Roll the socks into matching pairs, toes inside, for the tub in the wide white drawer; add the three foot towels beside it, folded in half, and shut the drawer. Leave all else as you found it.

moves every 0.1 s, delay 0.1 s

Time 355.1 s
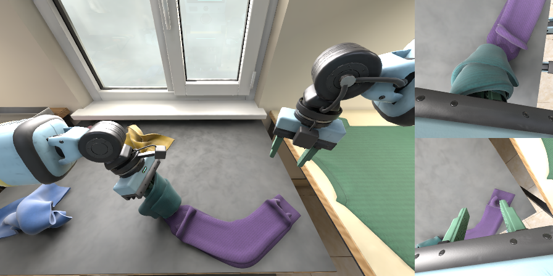C543 R550569308500600500590500456056e617513269 L463596296534593488485493401003e375537270 E500543

L468504502507507515500
L467502503507506516500
L468501503506505515500
L476500503505504512500
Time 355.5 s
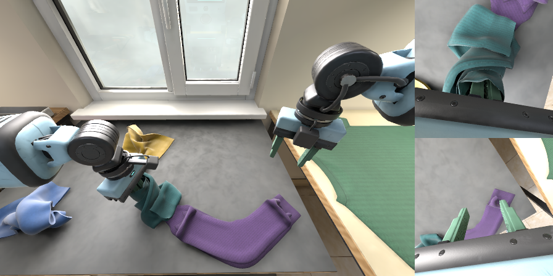C543 R550569308500600500590500456056e617513269 L450598297513599495477498403003e374534268 E500543

L484499502503503508500
L492499501
hold
L500500500500500501500
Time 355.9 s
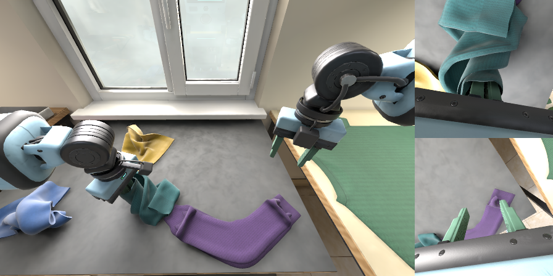C543 R550569308500600500590500456056e617513269 L442598297501600500473500404003e373532267 E500543

hold
hold
L500499500
L501494501500503500500e502494501
